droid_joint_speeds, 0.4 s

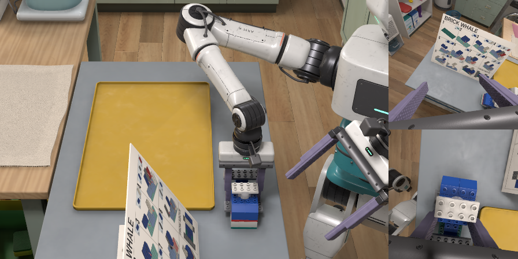R joints -48 111 39 135 -87 73 30, 315 -291 30, 0 0 -100, 49 -87 0, 63. L joints 108 21 -75 86 96 -73 43, 541 -53 323, 38 -53 -76, -51 -81 30, 128. Torso joints 342. Base. Camera 1401 172 1185, -68 -38 -62, -49 87 1

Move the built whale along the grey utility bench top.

[-0.01, 0.01, 0.00, -0.01, 0.00, -0.01, 0.00, 0.38, 0.00, 0.00, 0.00, 0.00, 0.00, 0.00, 0.00, 0.00, 0.000, 0.000, 0.000, 0.000]
